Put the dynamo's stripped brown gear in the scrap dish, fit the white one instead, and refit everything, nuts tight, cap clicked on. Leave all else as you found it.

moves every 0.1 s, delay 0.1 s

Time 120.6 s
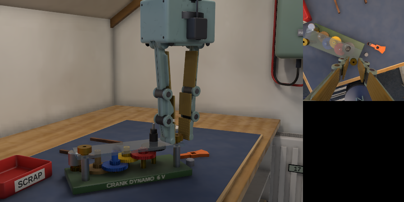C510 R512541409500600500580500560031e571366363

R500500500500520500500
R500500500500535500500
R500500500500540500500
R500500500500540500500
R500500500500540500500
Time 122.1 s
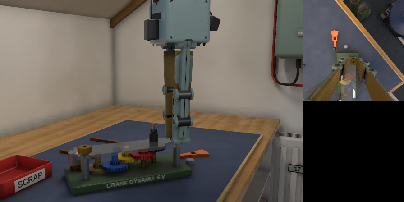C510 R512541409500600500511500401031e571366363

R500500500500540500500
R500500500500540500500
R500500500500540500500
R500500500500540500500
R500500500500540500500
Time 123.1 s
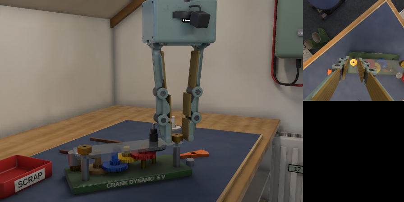C510 R512541409500600500401500484031e571365363

R500500500500540500500
R500500500500540500500
R500500500500540500500
R500500500500540500500
R500500500500540500500
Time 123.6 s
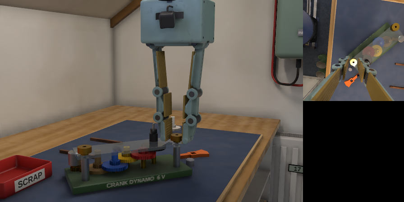C510 R512541409500600500418500557031e571365363

R500500500500540500500
R500500500500540500500
R500500500500540500500
R500500500500540500500
R500500500500540500500
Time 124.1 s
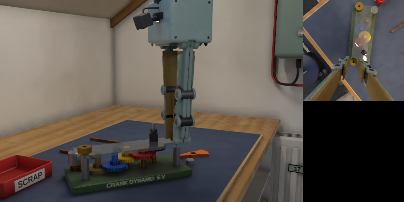C510 R512541409500600500480500598031e571365363

R500500500500540500500
R500500500500540500500
R500500500500533500500
R500500500500517500500
hold
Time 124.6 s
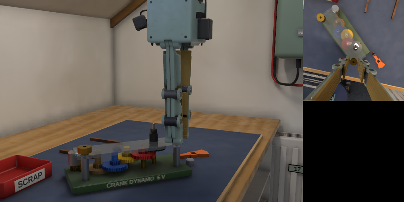C510 R512541409500600500540500592031e571365363

hold
R500499500500499500483
hold
R500500500
hold
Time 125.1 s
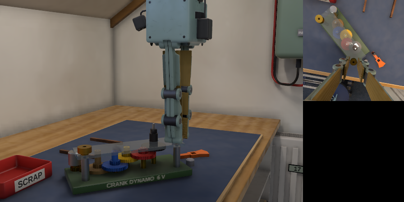C510 R512541409500600500539500592024e571365363

hold
hold
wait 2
R500500500500483500500
R500500500500466500500
R500501500500460500500
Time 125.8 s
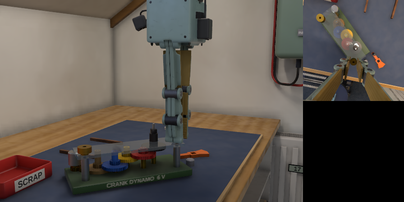C510 R512541409500600500523500597023e571365363

R500501500500460500500
R500501500500460500500
R500501500500460500500
R500501500500460500500
R500501500500459500500
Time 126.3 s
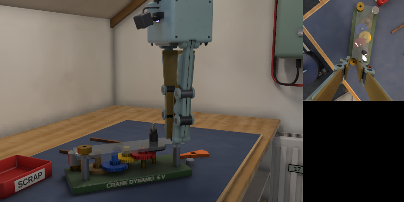C510 R512541409500600500450500586023e571365363

R500501500500459500500
R500501500500460500500
R500501500500460500500
R500501500500460500500
R500501500500460500500
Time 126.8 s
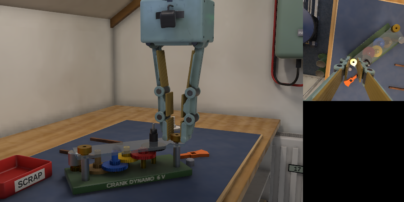C510 R512541409500600500404500527023e571366363

R500501500500460500500
R500501500500460500500
R500501500500460500500
R500501500500460500500
R500501500500460500500
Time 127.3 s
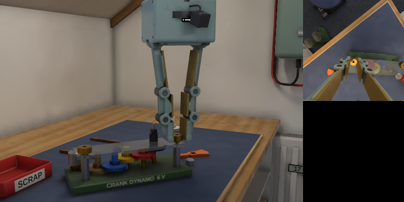C510 R512541409500600500412500453023e571365363

R500501500500460500500
R500501500500460500500
R500501500500460500500
R500501500499460500500
R500501500499459500500
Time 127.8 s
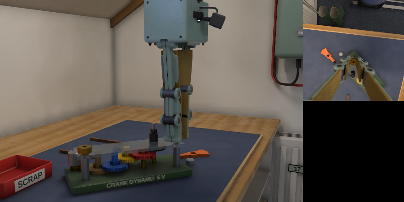C510 R512541409500600500468500405023e571365363

R500501500500460500500
R500501500501460500500
R500501500500460500500
R500501500500460500500
R500501500500460500500
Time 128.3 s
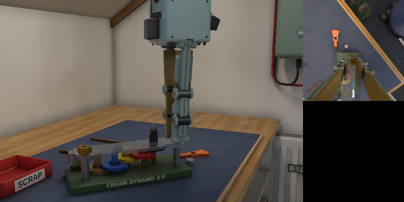C510 R512541409500600500542500409023e571365363

R500501500500460500500
R500501500500460500500
R500501500500459500500
R500501500500459500500
R500501500500460500500
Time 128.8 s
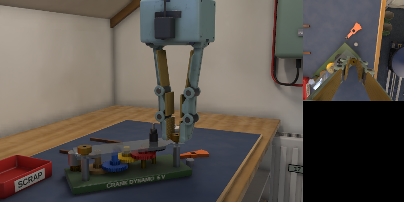C510 R512541409500600500593500464023e571365363

R500501500500460500500
R500501500500460500500
R500501500500460500500
R500501500500460500500
R500501500500465500510
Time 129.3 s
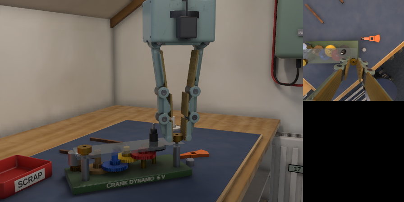C510 R512541409500600500593500538023e571365363

R500501500500480500508
hold
hold
R500500500500505500500
R500500500500520500500
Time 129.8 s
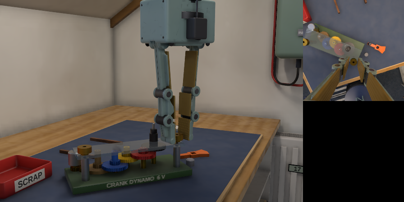C510 R512541409500600500580500559031e571366363

R500500500500534500500
R500500500500540500500
R500500500500541500500
R500500500500541500500
R500500500500540500500
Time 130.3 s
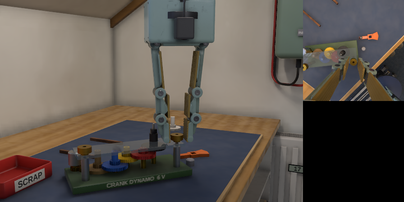C510 R512541409500600500600500498031e571366363

R500500500500540500500
R500500500500540500500
R500500500500540500500
R500500500500540500500
R500500500500540500500
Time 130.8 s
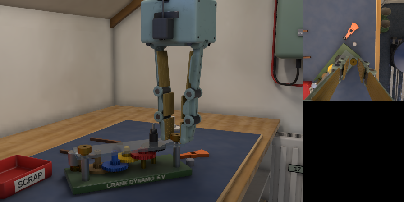C510 R512541409500600500571500430031e571365363

R500500500500540500500
R500500500500541499500
R500500500500540499500
R500500500500540500500
R500500500500540500500
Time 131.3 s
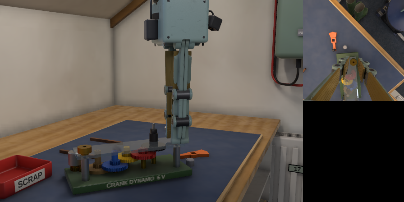C510 R512541409500600500503500400031e571366363

R500500500500540500500
R500500500500540500500
R500500500500540500500
R500500500500540500500
R500500500500540500500
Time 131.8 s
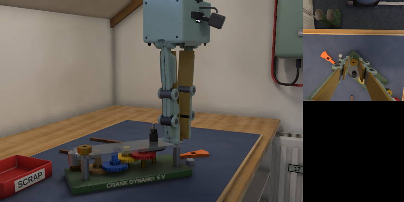C510 R512541409500600500433500425031e571366363

R500500500500540500500
R500500500500540500500
R500500500500540500500
R500500500500540500500
R500500500500540500500
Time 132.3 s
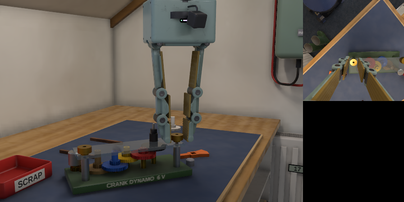C510 R512541409500600500400500492031e571365363

R500500500500541500500
R500500500500540500500
R500500500500540500500
R500500500500540500500
R500500500500540500500
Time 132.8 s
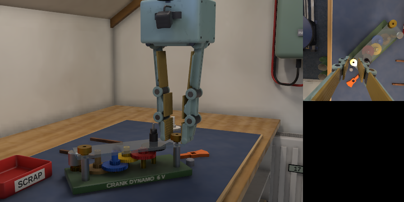C510 R512541409500600500423500563031e571365363

R500500500500540500500
R500500500500540500500
R500500500500540500500
R500500500500540500500
R500500500500540500500
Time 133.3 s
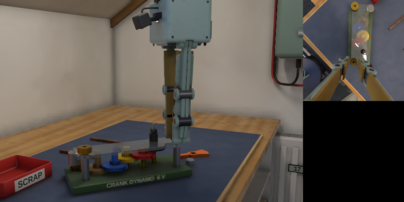C510 R512541409500600500487500599031e571365363

R500500500500540500500
R500500500500533500500
R500500500500517500500
hold
hold
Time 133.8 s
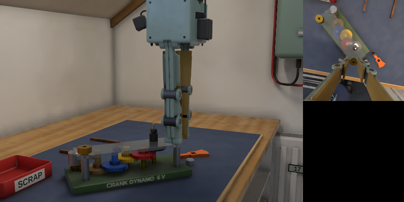C510 R512541409500600500540500592031e571365363

R500500500500499500483
hold
hold
hold
hold
